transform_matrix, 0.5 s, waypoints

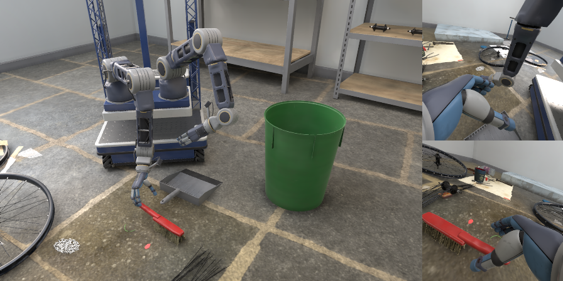R 695 3 118, 36 37 -86, 71 -71 0, 75, tips 13 -4 104, 18 83 106, 3 83 105, -10 84 102. L 572 193 354, -72 -43 -55, -60 78 18, 74, tips 13 4 105, 18 -83 105, 3 -83 105, -10 -83 102. Camera 1801 205 1026, -86 7 -50, 9 100 -2
right matrix: 0.606 0.708 0.363 0.695 0.606 -0.706 0.366 0.003 0.515 -0.002 -0.857 0.118; gripper: 0.075; thumb: 0.013 -0.004 0.104; index: 0.018 0.083 0.106; middle: 0.003 0.083 0.105; ring: -0.010 0.084 0.102
left matrix: -0.346 -0.602 -0.719 0.572 -0.460 0.777 -0.429 0.193 0.818 0.182 -0.546 0.354; gripper: 0.074; thumb: 0.013 0.004 0.105; index: 0.018 -0.083 0.105; middle: 0.003 -0.083 0.105; ring: -0.010 -0.083 0.102

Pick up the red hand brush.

right gripper: 0.074; ring: -0.011 0.084 0.102
left matrix: -0.467 -0.370 -0.803 0.579 -0.366 0.908 -0.206 0.169 0.805 0.198 -0.559 0.308; middle: 0.003 -0.082 0.105; ring: -0.011 -0.084 0.102
